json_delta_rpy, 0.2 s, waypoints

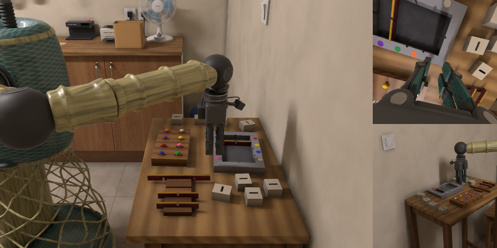R 788 -45 78, 1 0 -100, 30 -95 0, 28. Camera 1008 -863 571, -31 84 -45, 94 35 0

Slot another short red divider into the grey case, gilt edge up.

{"arm": {"position": {"x": -14.1, "y": -58.7, "z": -0.5}, "rotation": {"roll": -0.2, "pitch": 0.5, "yaw": 1.0}}}
